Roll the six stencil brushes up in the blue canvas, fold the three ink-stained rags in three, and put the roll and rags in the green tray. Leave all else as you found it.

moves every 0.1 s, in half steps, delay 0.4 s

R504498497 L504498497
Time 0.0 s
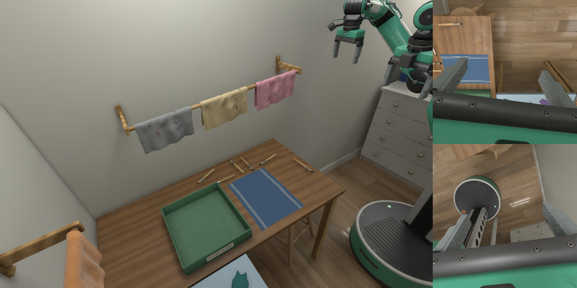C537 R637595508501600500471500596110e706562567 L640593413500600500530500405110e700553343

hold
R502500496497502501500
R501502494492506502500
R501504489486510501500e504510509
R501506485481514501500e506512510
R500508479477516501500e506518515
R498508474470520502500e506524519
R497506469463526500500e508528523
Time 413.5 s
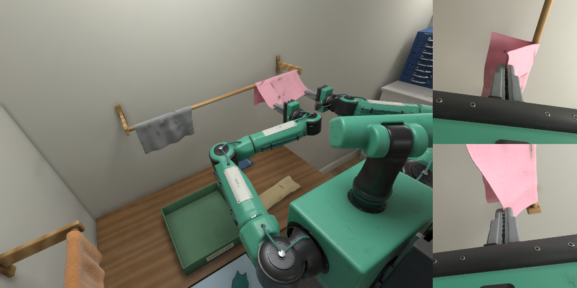C537 R595627500453507588497400506002e709637426 L552627477454507588497400506002e489636403

R519484458470500484500 L518484459472498485500e513440493
R519486456470500484500 L520486459470500484500e511428488
R517488457470500484500 L521488457470500484500e509428484
R519490458470500484500 L519490456470500484500e509438484
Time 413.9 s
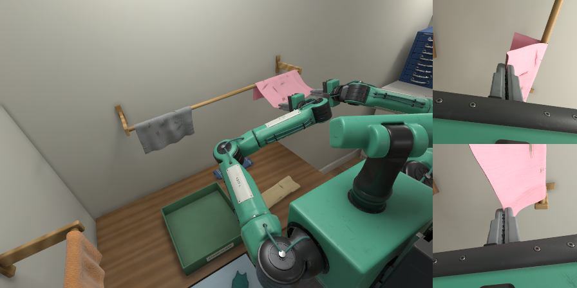C537 R600624492455532584485405528002e710635425 L556624469456533584485405529002e494633404

R519492456470500484500 L520492454470500484500e508452486
R520492454470500484500 L520492454470500484500e511458488
R520492454470500484500 L522494455470500484500e510464490
R521496452470500484500 L523496453470500484500e510468490
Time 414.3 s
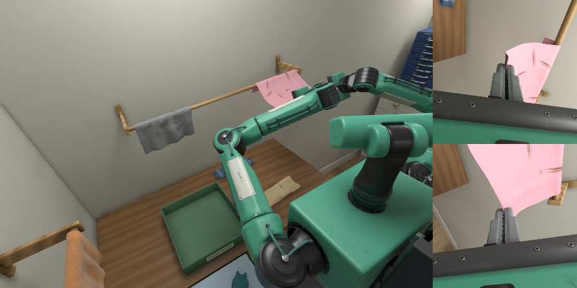C537 R605621482462558572473418551002e707628427 L561621459462558572473418551002e496615400

R523500453472500485500 L522500451472502485500e508480493
R523506453474500486500 L521506452474502486500e506488497
R520512454477500488500 L520512454475500487500e505488496
R515512465482500490500 L516512466481500492500e503490495
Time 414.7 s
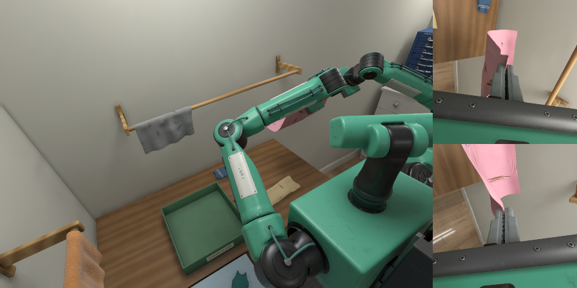C537 R609620474469575559465434566002e705624428 L566620451469575559465434566002e497608398

R510508478489500494500 L510508478489500494500e502494496
R504502489495500497500 L503504486495500497500e498498499
L499500493498500499500
hold
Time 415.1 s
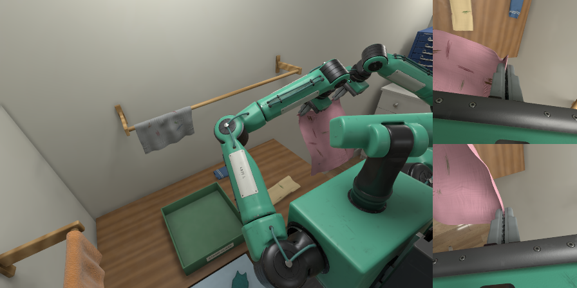C537 R614621464477588542459452577002e704621428 L571621441478588542459453578002e498604397

hold
hold
hold
hold
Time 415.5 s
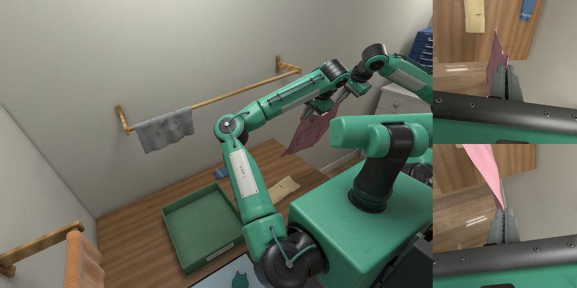C537 R616622462480591537457458580002e704621428 L572623438480591537458458580002e498603396

hold
hold
hold
hold
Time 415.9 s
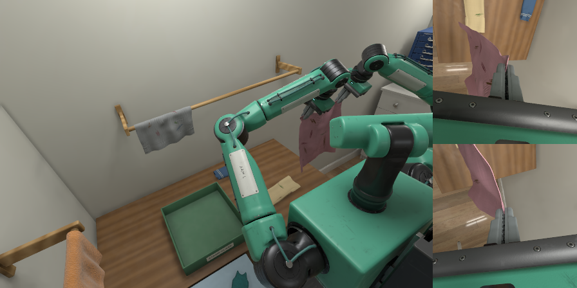C537 R616622462480591537457457580002e704621428 L572623438480591537458458580002e498603396

hold
hold
hold
hold
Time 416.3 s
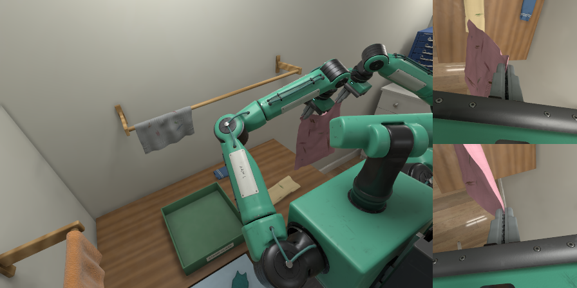C537 R616622462480590537457457580002e704621428 L572623439480591537458458580002e498603396

hold
hold
hold
hold
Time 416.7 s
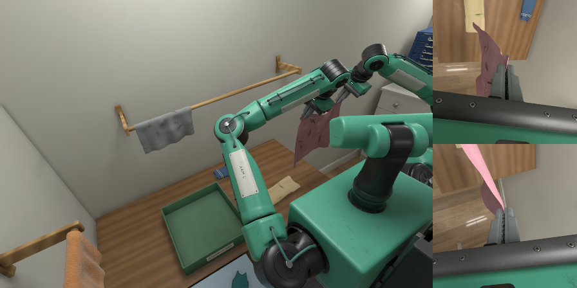C537 R616622462480590537457457580002e704621428 L572623439480591537458458580002e498603396

hold
hold
hold
hold
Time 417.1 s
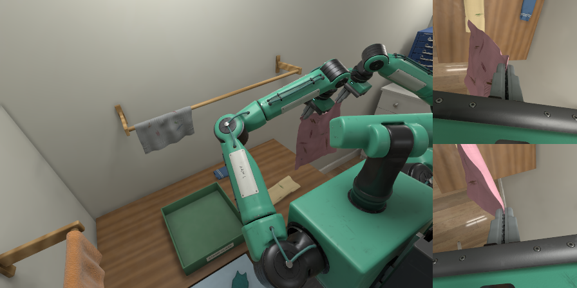C537 R616622462480590537457457580002e704621428 L572622439480591537458458580002e498603396

hold
hold
hold
hold
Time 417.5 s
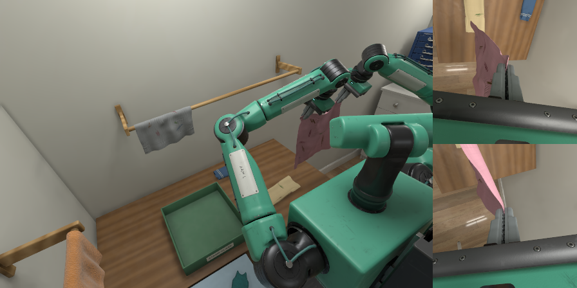C537 R616622462480590537457457580002e704621428 L572622439480591537458458580002e498603396

hold
hold
hold
hold
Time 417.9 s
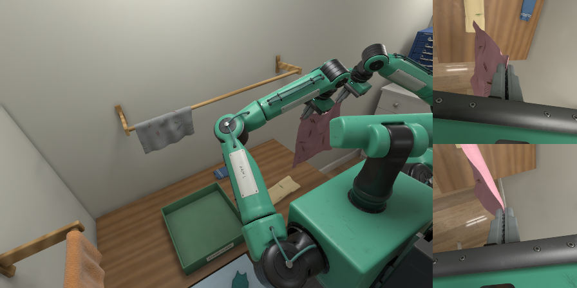C537 R616622462480590537457457580002e704621428 L572622439480591537458458580002e498603396

hold
hold
hold
hold
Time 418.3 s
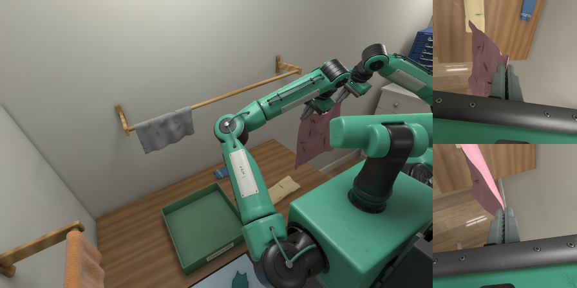C537 R616622462480590537457457580002e704621428 L572622439480591537458458580002e498603396

hold
hold
hold
hold
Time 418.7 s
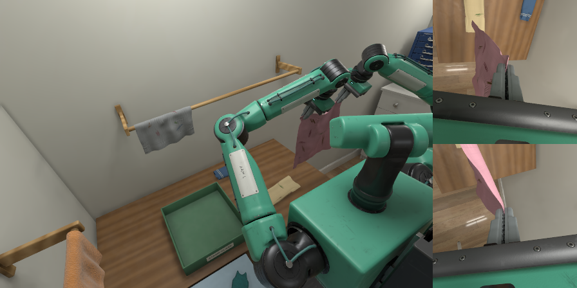C537 R616622462480590537457457580002e704621428 L572622439480591537458458580002e498603396

hold
hold
hold
hold
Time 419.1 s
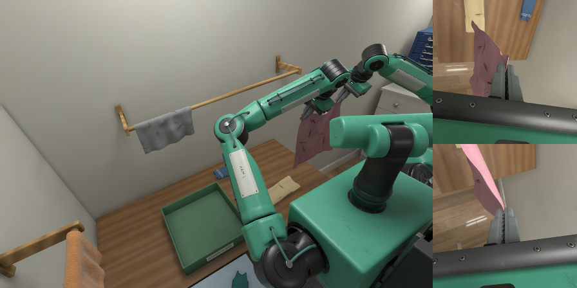C537 R616622462480590537457457580002e704621428 L572622439480591537458458580002e498603396

hold
hold
hold
hold
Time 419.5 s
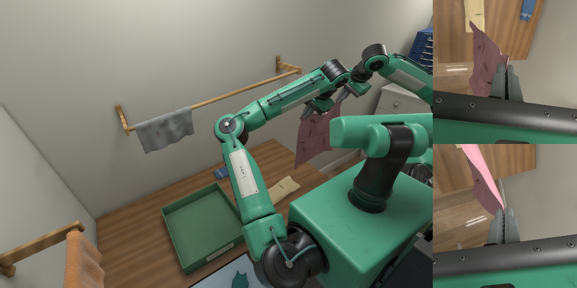C537 R616622462480590537457457580002e704621428 L572622439480591537458458580002e498603396

hold
R498500499 L498500499e499494497
R495504502 L496504503e497488494
R493508505502500501500 L494506503e495488493
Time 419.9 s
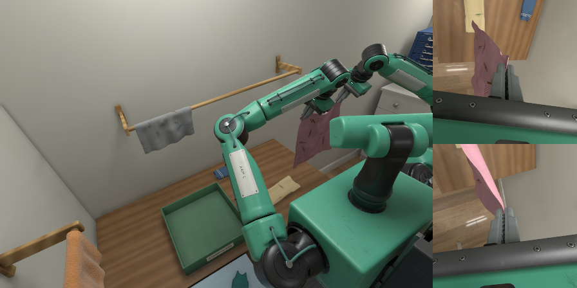C537 R616622462480590537457457580002e704621428 L572622439480591537458458580002e498603396

R491510509 L492508507502500501500e490492492
R492512511502500501500 L490512510e492492493
R490514515 L490514515502500501500e492492493
R485520519504500502500 L488516518504500502500e491488491
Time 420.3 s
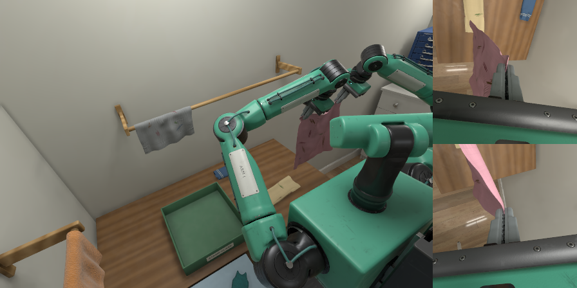C537 R615623463480590538457457580002e704621428 L572623439480591537458458580002e498602395

R483524523 L485520519e491482488
R481526526504500502500 L483524523504500500500e491484488
R479528530505502503500 L481526526504500500500e491498495
R477528533505502503500 L479528530504500502500
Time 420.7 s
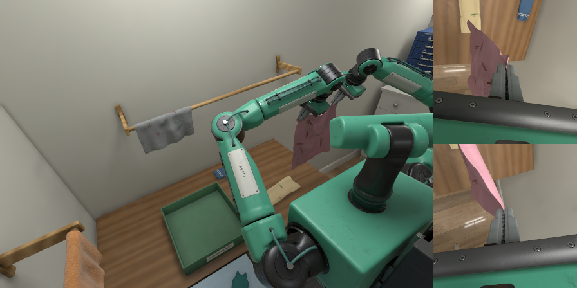C537 R613627466479590539458456579002e704622429 L570626443479590539458456580002e496599393

R477528533505500503500 L480528532504500502500
R476528535e492498510 L478528531505500503500
R476528535504500502500 L478526531
R477526533505500503500 L477526533504500500500
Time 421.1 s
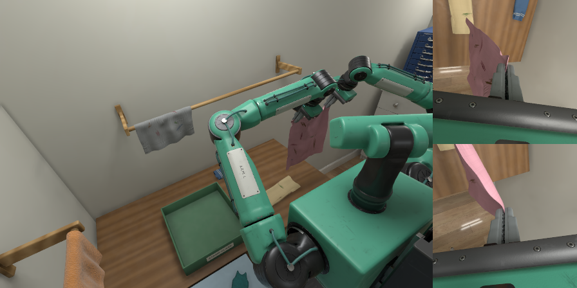C537 R608634474478588542459453578002e703624431 L566633450478588541459453578002e493597391

R476526535505500503500 L477526533504500500500
R475524537505500503500 L477524533505500503500
R475524537 L479524534
R475524537504500500500 L479522534504500502500
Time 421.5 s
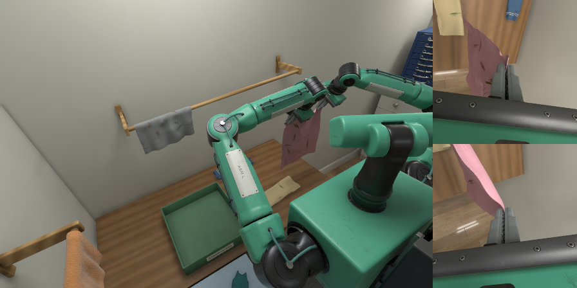C537 R604641482476587544460450577002e701623433 L561639457477587543459451577002e491600393

R475522537506500501500 L476522535505500503500
R475522537505500503500e481494515 L476522535
R475522537 L476522535504500502500
R476520539504500502500 L476520535504500500500
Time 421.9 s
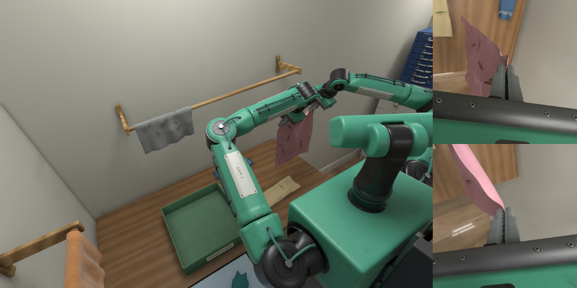C537 R599647491475585546460447575002e698624436 L557645465476585546460448576002e489605394

R474520538504500502500 L475520537504500500500
R474518538504500502500 L475520537504500502500
R474518538504500502500 L478520536504500502500
R476518539504500502500 L478518536504500502500
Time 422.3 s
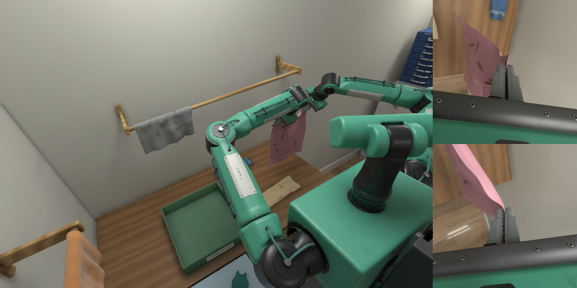C537 R593653501474583549461445573002e692623441 L551651475474584548461445574002e488610396

R475516537504500502500e472496519 L475516537504500502500
R477514533504502502500e473494517 L476516535504500502500
R479508530 L477514533
R484508525504500502500 L479512530504500502500
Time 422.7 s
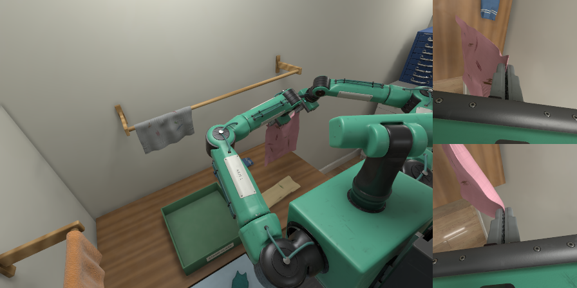C537 R588658509473582550462443572002e688623444 L546656483473582550461443573002e488613397

R484506521 L483512527
R489506517 L486510522
R489504512 L486506517503500499500
R492502507 L488504514
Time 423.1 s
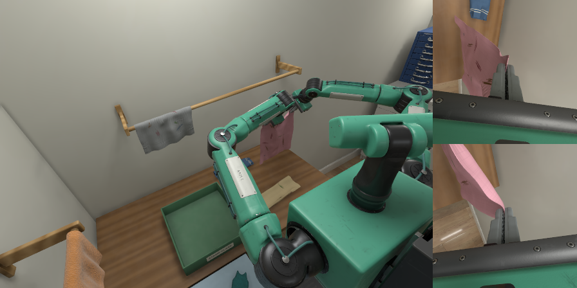C537 R583661518472580552463441571002e682623448 L541660492472581552462441572002e489618399

R495500504503500499500 L490502510
L493502508502500501500
R499498497 L495500504
hold
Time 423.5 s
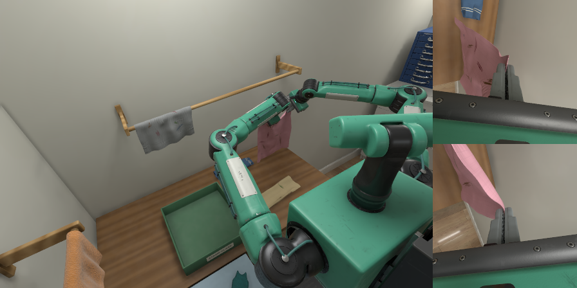C537 R581663521472580553463440571002e679623450 L538662497472580553462440571002e490620400

L499498497
hold
hold
hold
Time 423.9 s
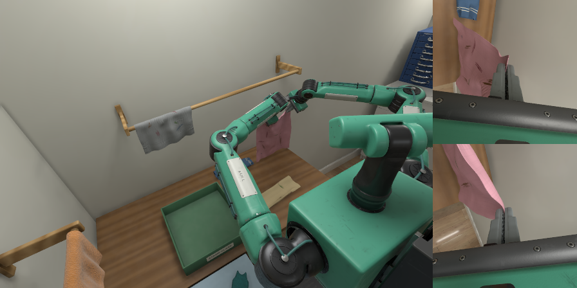C537 R580663522472580553463440570002e679623450 L537663499472580553462440570002e490621400

hold
hold
hold
hold
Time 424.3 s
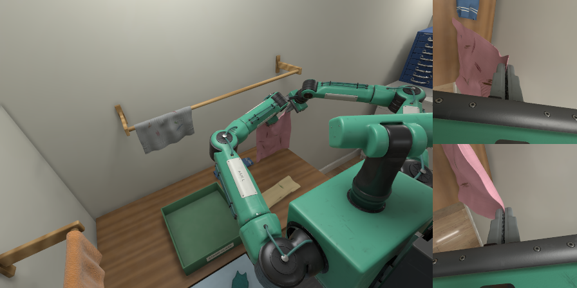C537 R580663522472580553463440570002e679623450 L537663499472580553462440570002e490621400

hold
hold
hold
hold
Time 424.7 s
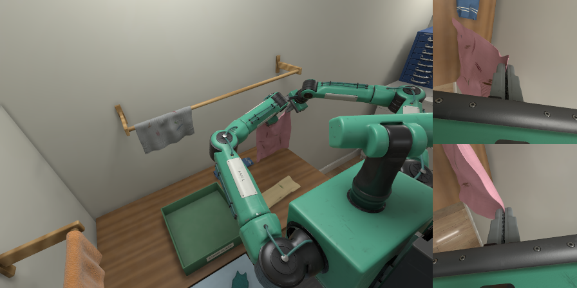C537 R580663522472580553463440570002e679623450 L537663499472580553462440570002e490621400

R500500496 L500502496
R501506494498500499500 L501506494
R503512490 L503512490498500499500
R504516489498500499500 L502518488496500498500
R507520483496500498500 L504520484496500498500
R509522480495500497500 L508522481496500498500
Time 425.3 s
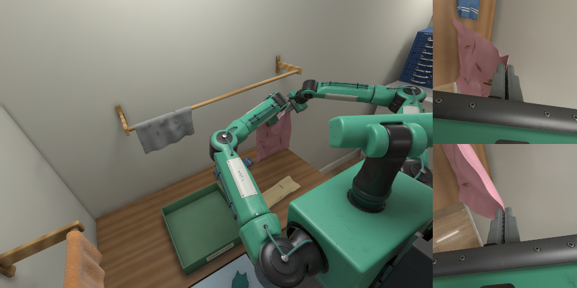C537 R580664522472580553463440571002e679623450 L537664499472580553462440570002e490621401

R511518476495500497500 L511520476496502498500
R510516474496500498500 L511518472495500497500
R512514470496500498500e510502494 L512514470495500497500
R515512469495500497500e514500492 L513510468496500498500
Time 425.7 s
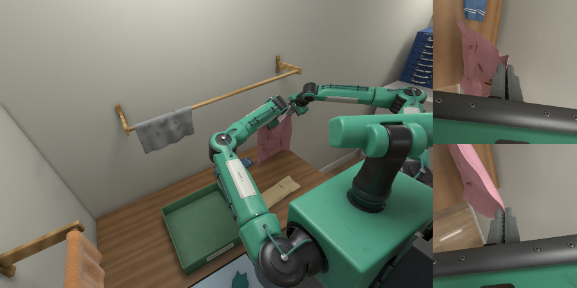C537 R582668519473582551462442572002e680624450 L538668497473581551462442572002e489623401

R515508469495500497500e514502492 L514510466496500498500e497502501
R514510466495500497500 L515510467495500497500
R515510469495500497500 L515510469495500497500
R515512469 L515512469495500497500
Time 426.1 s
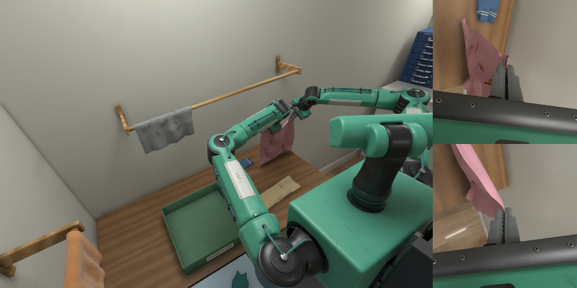C537 R585672514474584549461445574002e683626448 L541672491474584549461445574002e487625401

R513514468496500498500 L515512469495500497500
R514514471495500497500 L515514469495500497500
R514514471493500496500 L512516470495500497500e498502499
R514516471495500497500 L512518470495500497500e498502499
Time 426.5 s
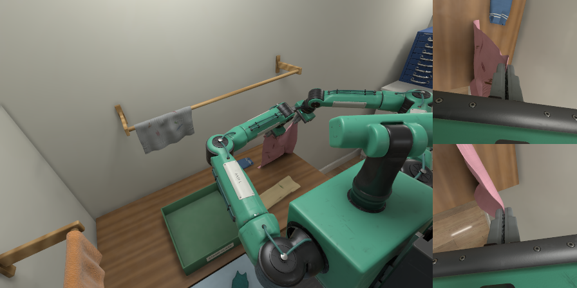C537 R588675508476586545460449576002e686627446 L545675485476586546460448576002e486625400

R512518470495500497500 L514518471495500497500e501512503
R513518473495500497500 L513518473495500497500
R513518473495500497500 L511518472495500497500
R513518473495500497500 L511518472495500497500
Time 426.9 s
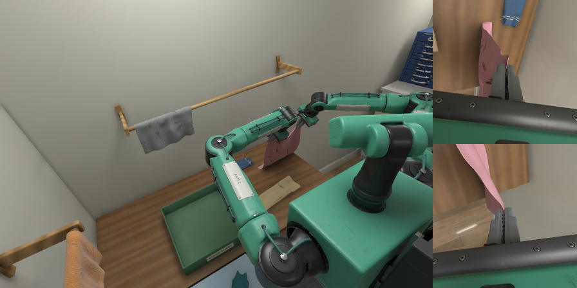C537 R592679501478588542459453578002e691629443 L548679478478588542459453578002e485626400

R511520472495500497500 L513520473495500497500
R512522474495500497500 L513522473495500497500
R512522474495500497500 L512522474495500497500
R512522474493500496500e507500495 L511522476493500496500
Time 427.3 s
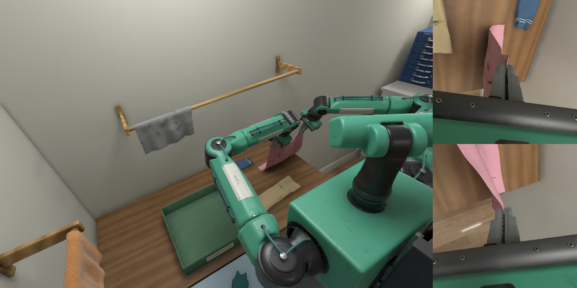C537 R594683496479590539458456580002e693630442 L551683473480590539458456580002e484628400

R511522476493500496500 L511522476493500496500
R508522477495500497500 L509522475495500497500
R507520479496500498500 L508520477496500498500
R508516481496500498500 L508516481496500498500
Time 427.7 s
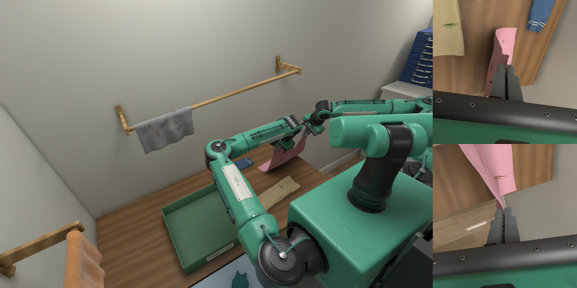C537 R597689490481592535457460581002e695632441 L554689468481592535457461581002e484631401

R506510485 L505510487
R503504490498500499500 L503506490498500499500
R501500494
L499500497
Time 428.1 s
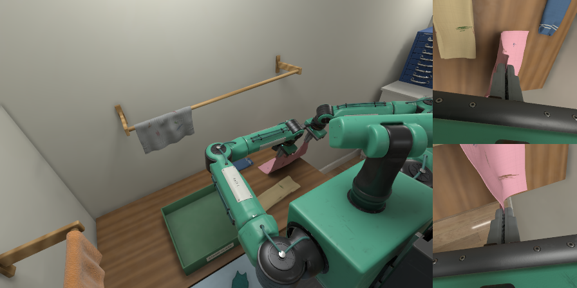C537 R599694486483594531457465583002e697634439 L556694463484594531457465583002e484635401

R499498497
hold
hold
R496498503 L497498501
R493500508 L494500506
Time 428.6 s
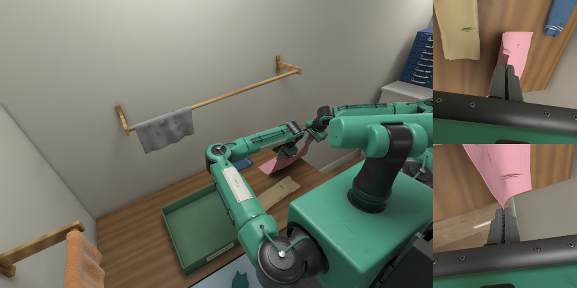C537 R600695485484594530457466583002e697634439 L557695462484594530456466583002e484636401

R490502515 L490502515
R486502522498500499500 L486504522498500499500e502504501
R483502527 L483504527e504504502
R482502529499498497500 L483502527e504508502
R483504527 L483502527499500497500e504508502
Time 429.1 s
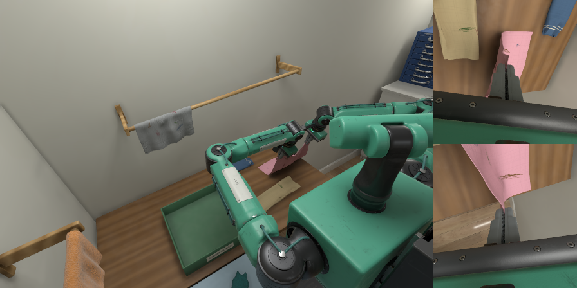C537 R599695486484594530456466583002e696634440 L556695463484594530456466583002e484636401

R483504527 L483502527
R483502527500500500500 L483502527
R485502528498500499500 L485504528500500500500
R485502528 L483504527
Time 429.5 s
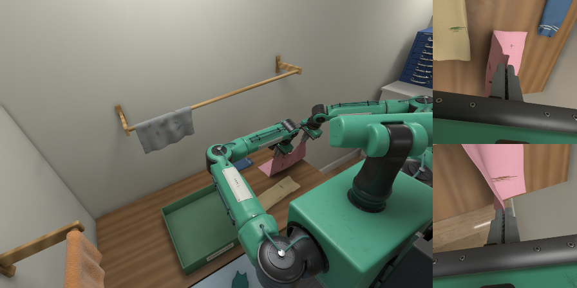C537 R596697493485595529455468583002e690632445 L552697470485594529456467584002e484638401

R483504527 L483504527498500499500
R484506525498500499500e470492518 L485506528
R484508525 L486510526
R483508527 L484512525498500499500
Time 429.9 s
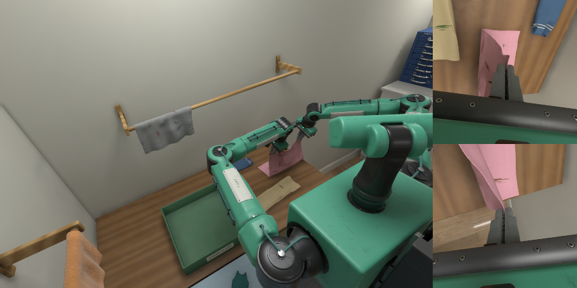C537 R593698499485595528455469584002e686632448 L549698476485595528456468584002e485639402

R484512525498500499500 L484512525
R484512525 L484510525
R486512526 L485512524499500497500
R485510524499500497500 L485512524
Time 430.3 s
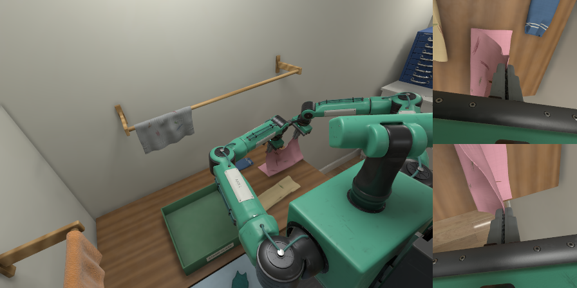C537 R589700505486595527455470584002e680631451 L546700482486595527456469584002e487641403

R485510524 L485512524
R486516522498500499500 L486516522500500500500
R487520520 L487520520498500499500
R489522517 L490524518e526512510
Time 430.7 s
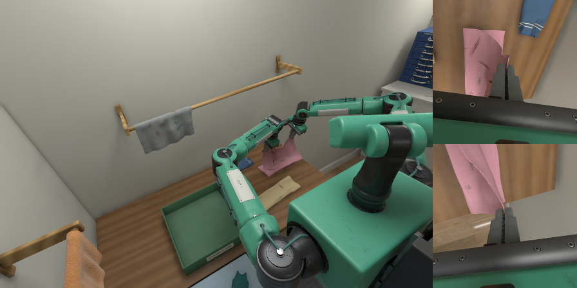C537 R585704513486596525455471584002e672632455 L542704489487596525455472585002e490645404

R492526514e473508512 L491526513
R492526514498500499500 L491524513500500500500
R488524514 L491526513498500499500
R491530513 L491530513
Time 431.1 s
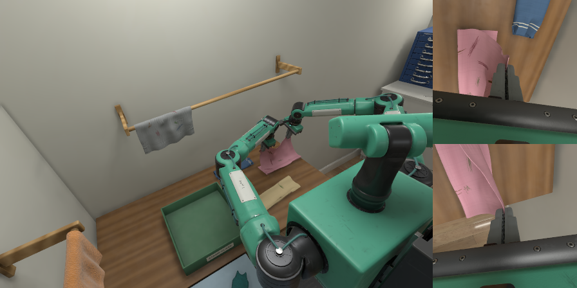C537 R582708518487596524454473585002e667634458 L539708495488596524455473585002e494647405

R492528514 L491528513
R492526511 L492528510
R492528510 L493530508
R492528510 L492528510
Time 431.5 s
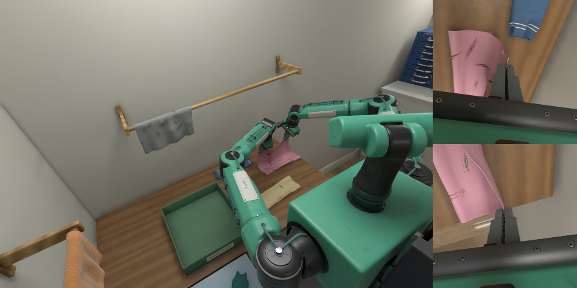C537 R581714521488597523454474585002e663635460 L537714498488596523455474585002e496650405

R493526508 L493526508
R494516506 L495518504
R496510503 L496510500
L496504498
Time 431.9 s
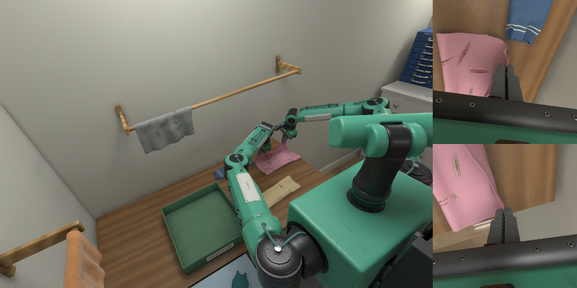C537 R579722525488597523454474585002e659640461 L535722502488597523455474585002e501655406

R499498497
hold
hold
hold
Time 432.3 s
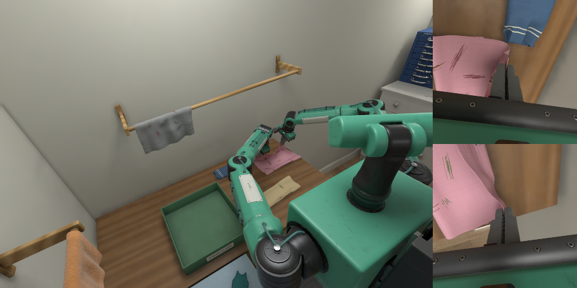C537 R578726526488597523454474585002e657642462 L535726503488596523455474585002e503657406

L500496496
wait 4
R501496494 L502496492
R503494490504502502500 L504494489502500501500
R506492485507502504500e514494496 L505490482505500503500
R510490478509500505500e522492494 L507490479509500505500
